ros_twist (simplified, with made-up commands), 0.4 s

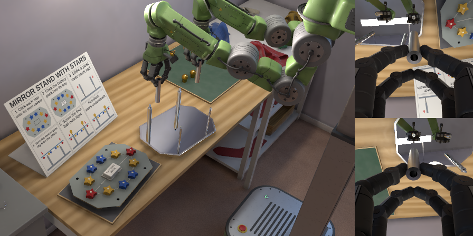R 493 169 300, 0 0 -100, 10 99 0, 11, tips 19 -13 146, 18 13 146, -18 5 144, -18 -6 144. L 527 377 299, 0 0 -100, 11 99 0, 11, tips 18 13 146, 18 -14 146, -18 -5 142, -18 6 143. Base. Camera -226 1387 1172, 41 -65 -64, -80 -59 8

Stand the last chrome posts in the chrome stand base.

right_twist: {linear: {x: -0.002, y: -0.001, z: 0.001}, angular: {x: 0.00, y: 0.00, z: 0.00}}
right_gripper: {position: 0.000}
right_thumb: {thumb_x: 0.000, thumb_y: 0.000, thumb_z: 0.000}
right_index: {index_x: 0.000, index_y: 0.000, index_z: 0.000}
right_middle: {middle_x: 0.000, middle_y: 0.000, middle_z: 0.000}
right_ring: {ring_x: 0.000, ring_y: 0.000, ring_z: 0.000}
left_twist: {linear: {x: -0.002, y: -0.001, z: 0.001}, angular: {x: 0.00, y: 0.00, z: 0.00}}
left_gripper: {position: 0.000}
left_thumb: {thumb_x: 0.000, thumb_y: 0.000, thumb_z: 0.000}
left_index: {index_x: 0.000, index_y: 0.000, index_z: 0.000}
left_middle: {middle_x: 0.000, middle_y: 0.000, middle_z: 0.000}
left_ring: {ring_x: 0.000, ring_y: 0.000, ring_z: 0.000}
cmd_vel: {linear: {x: -0.160, y: -0.037}, angular: {z: 0.137}}
